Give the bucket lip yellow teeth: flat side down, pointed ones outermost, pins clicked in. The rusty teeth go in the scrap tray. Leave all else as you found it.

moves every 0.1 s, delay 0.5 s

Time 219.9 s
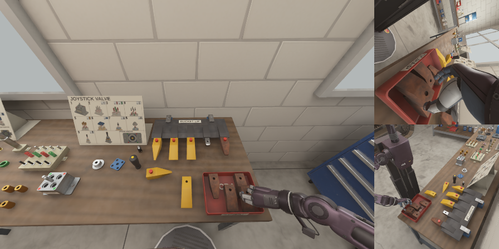C546 R563637286499586551400501497056t513505604i520574605m505574605r492534555l482533550e615569215

R446502510496501500500
R444501503496501500500
R444501497496501500500
R446503493496501501500
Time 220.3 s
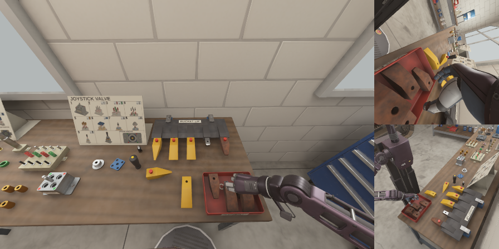C546 R546634295500589546400500498056t513505604i520574605m505574605r492534555l482533550e612582229

R450511491496501501500
R456518491497501500500
R471523493498500500500
R487524496
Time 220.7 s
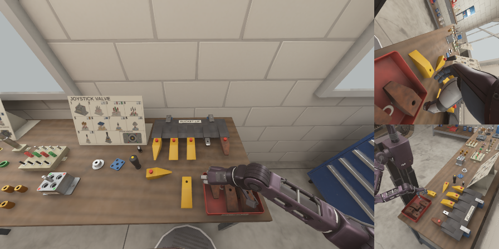C546 R523635300500591540400501500056t513505604i520574605m505574605r492534555l482533550e599598246

R496516499
hold
hold
hold
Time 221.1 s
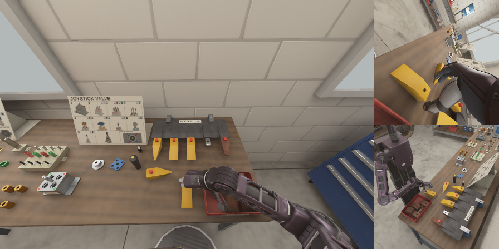C546 R502639297501594535400500501056t513505604i520574605m505574605r492534555l482533550e583610255

R500509500
R502518499
R501524499
R500525499t500505500i500495500m500495500
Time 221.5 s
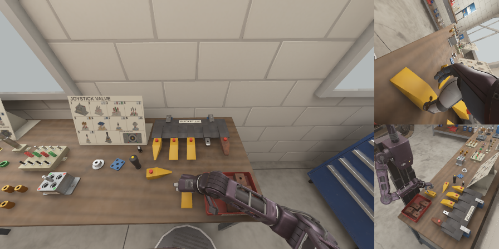C546 R499646296500594534400500501056t513505604i520574605m505574605r492534555l482533550e580613253

R499522500
R499516500t500505500i500495500m500495500
R499508500t500504500i500495500m500495500
Rt500504500i500495500m500495500
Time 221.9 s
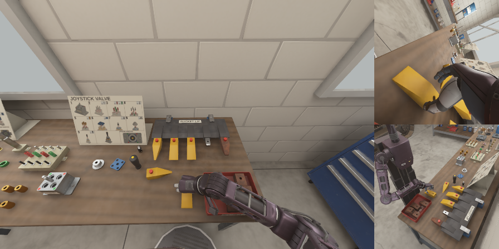C546 R500651296500594534400500501056t513505604i520574605m505574605r492534555l482533550e580615251

Rt500504500i500501500m501500500
Rt500504500i500501500m500501500
Rt501515498i499492499m500492498r500500499l500500499
Rt502530491i499482496m499483495r500500497l501500498
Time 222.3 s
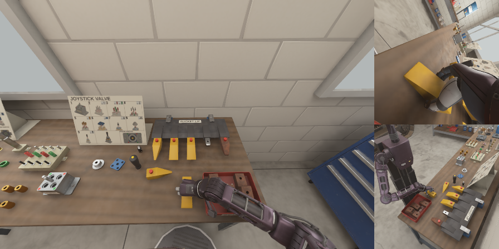C546 R500659296500594534400500501047t513510605i520569605m505569605r492534555l482533550e579616249

Rt504540483i498475494m499476492
Rr500500498l501500498
Rt505541483i498475494m500476492r500500498l501500498
Rt505541482m500477492r500500498
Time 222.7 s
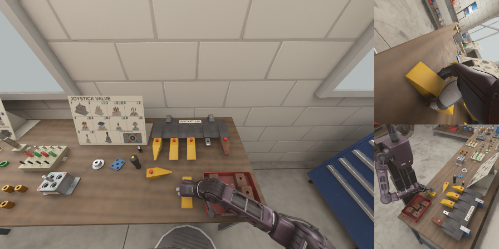C546 R500660296500594534400500501043t513513605i520568605m505568605r492534555l482533550e579616249

Rr500500498l500500498
hold
Rr500500498l500500498
hold
R499498500
R499487500r500501499l500501499
R499472500
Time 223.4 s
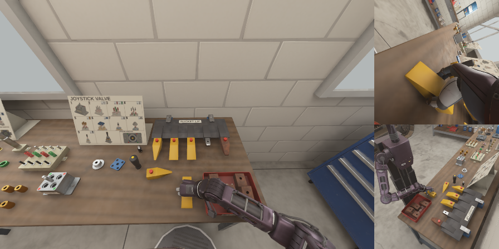C546 R500660296500594534400500501038t513515605i520566605m506566605r492533550l482533546e579616249

R499455501
R501443502500500500500
R506443510498502500500r500501499l500501499
R513452521497503500500
R521468533495504500500
R527483542494506500500
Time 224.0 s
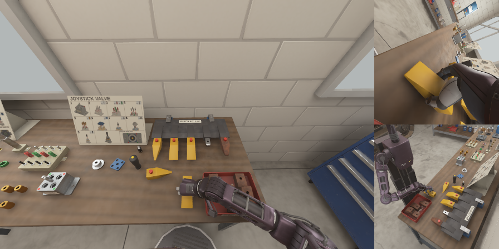C546 R500655296500594534400500501038t514515605i521566605m506565605r492534549l482534544e580615250

R529493545493507500500r499501499
R530498545494506500500
R529503544494506501500
R528508542494506501500
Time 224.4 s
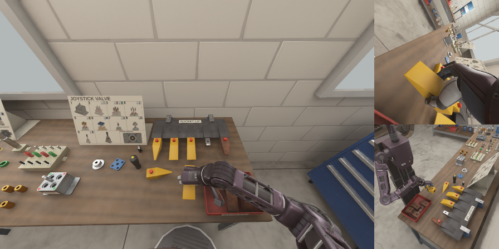C546 R503633301501595532400500503038t514515605i521566605m506565605r492535548l482535543e583608260

R523520535495505500500
R516531524497504500500
R507533511
R501526502500501499500
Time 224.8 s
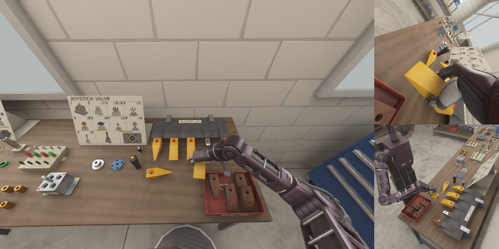C546 R518631321503598521401501513038t514515605i521566605m506565605r491536547l482535543e586598267

R498514498
hold
hold
R499496499
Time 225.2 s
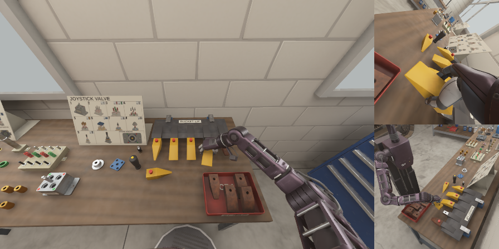C546 R527640334503599513402500519038t514515605i521566605m506565605r491536547l482535543e582599270

R499496500
R498495505501499499500
R497493509501497499500
R496493510
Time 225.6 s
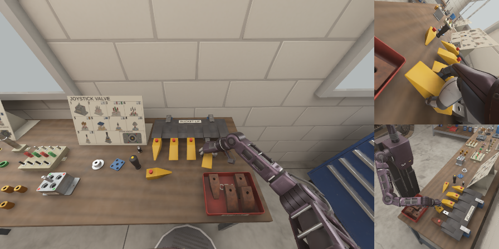C546 R527648335504599513402501520038t514515605i521566605m506565605r491536547l482535543e580601269

R497494508
R498495504
R499496502t502542481
R501499500
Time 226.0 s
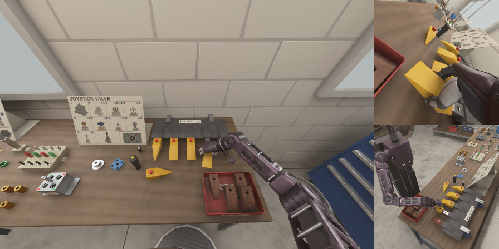C546 R527648337504599514402502519038t514515605i521566605m506565605r491536547l482535543e579601271

R504502499502498500500
R506503499506494499500
R505503499509491498500
R503502499510490499500
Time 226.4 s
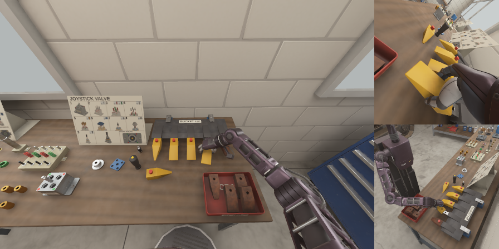C546 R527647340504599514402502517038t515515605i520566605m506565605r491536547l482535543e577600273

R502500500510491500500
R501499501508492500500
R500498502506494500500
R499497501504497500500
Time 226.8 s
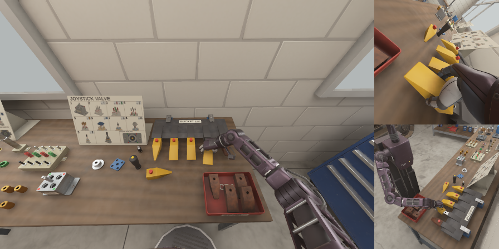C546 R529649341504598518401502513038t512515605i521565605m506565605r491536547l482535543e578600272

hold
hold
hold
hold
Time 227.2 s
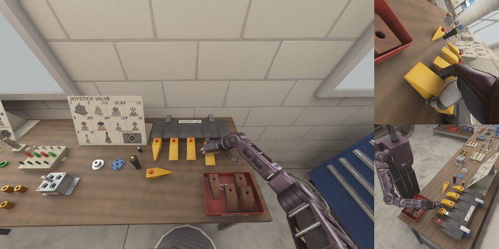C546 R530651342501594533400501499038t513515605i521565605m506565605r491536547l482535543e579602270

hold
R498496498500499500500
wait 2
R498496505
R498496513
R498495517
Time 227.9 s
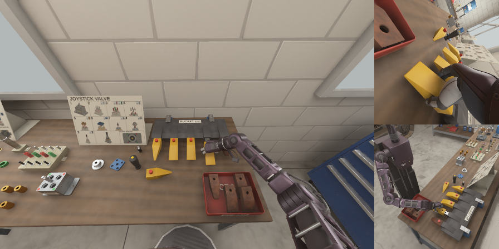C546 R530651342500594535400501497038t513515605i521565605m506565605r491536547l482535543e579602270

R498496515
R498496512
R499499508t501534488i498482496m499483495
R499498503t500512498i499494499m500494499
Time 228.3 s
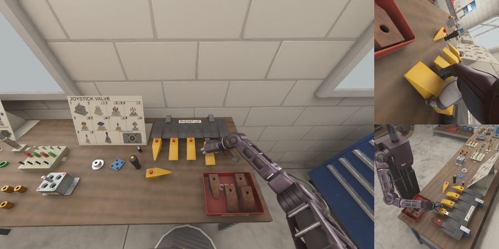C546 R530651343500594535400501497038t514515605i521565606m506565605r491536547l482535543e578602271

Rt499499500i500501500m500501500
R499498501t499497500i500503500m500503500
Rt499496499i500505500m500505499
Rt498486499i499513500m499513500r500500503l500500502
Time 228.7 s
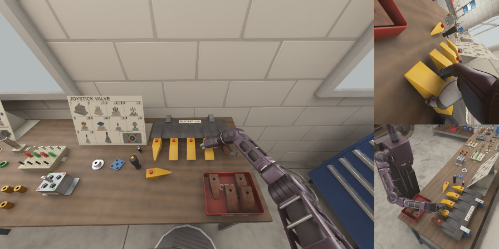C546 R530651350500594535400501497038t514514605i521565606m506565605r491536547l482535543e573600276

Rt498490499i499508500m499508500r500499503l500499503
Rt499495500i499502500m499503500r500498506l501498505
Rt499501500r500500503l500499503
R500501499i500498500m500498500r500500503l500500502
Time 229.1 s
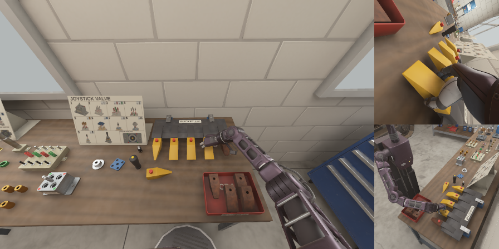C546 R530650352500594535400501497043t515512605i521567606m506567606r491536547l482535543e572599277

Rt500502500m500499500l500500501
Rr500500502l501499502
hold
Rr500500501
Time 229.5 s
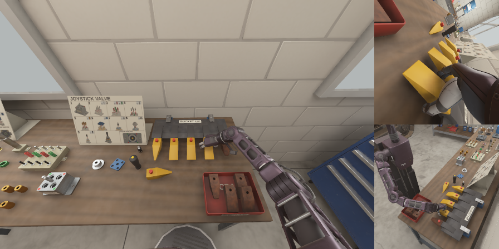C546 R530651351500594535400501497062t513502604i520576606m505576605r491534552l482533547e572599277

hold
R499495499r500499501
R499486500
R499477501
R499471503
R499471504
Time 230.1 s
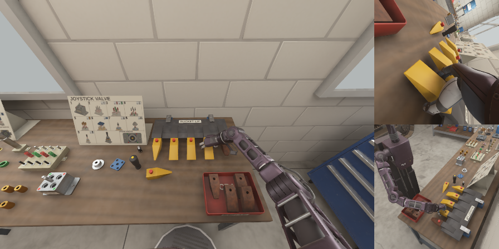C546 R530651351500594535400501497059t513504604i520575606m505575605r491535554l482532550e572600277

R498477504
R498484504
hold
hold
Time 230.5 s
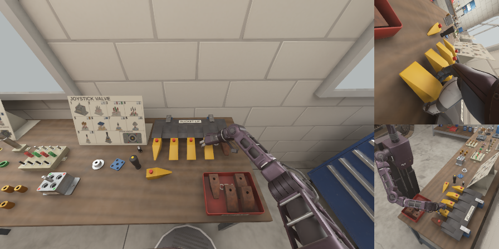C546 R530646351500594535400501497059t513504604i520575606m505575605r491534555l482532550e574598277

hold
hold
hold
R498499500
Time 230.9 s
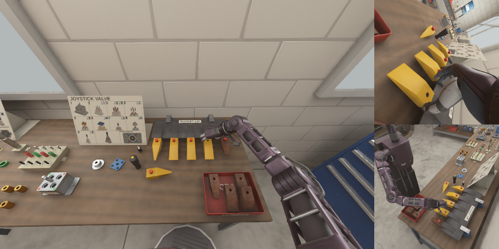C546 R530636353500594535400501497059t513504604i520575606m505575605r491534555l482532550e575594280

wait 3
Ri500501500m500499500
Rt499497501i498504500m499489497
Rt500492501i496509500m499471483
Rt500488499i494512498m500467468
Rt500490498i495509498m501477466
hold
Rt500497499
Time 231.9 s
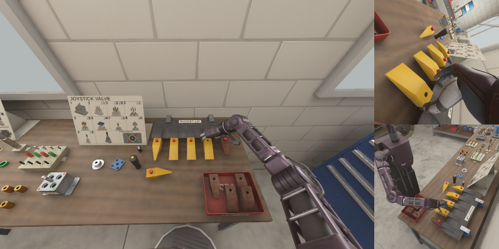C546 R530635354500594535400501497059t513503604i520575606m505574605r491534555l482532550e575594280

Rm500499495
Rm500500496
R493499496t500516501i499489501m500500497
R482499491t500517501
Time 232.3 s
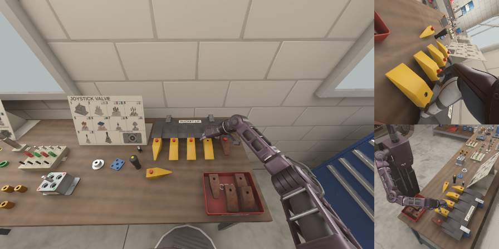C546 R530635354500594535400501497058t512492604i514588604m505539574r491534555l482532550e575594280

R470499485500501500500t500514501i500487501
R460499479t500512500i500487500
R455500476t500514500i500487500
R453500476i500489500
